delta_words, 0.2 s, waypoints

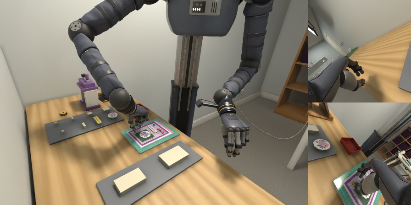R -70 436 628, 3 100 6, 46 -7 89, 17, tips 15 30 124, 23 62 125, 6 63 125, -10 40 66, -21 39 60. L 272 403 439, 1 88 -48, 4 48 88, 13, tips 15 -33 125, 24 -60 126, 6 -60 125, -10 -41 66, -21 -39 60. Base. Camera 477, 1 45 89, 100 -2 0

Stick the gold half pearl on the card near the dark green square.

R right 3 down 8 away 5 tipaway 1 close 1t500500500i500500500m500499500r500500500l500500500 L right 0 open 1t500501500m500500500l500500500 B500500500
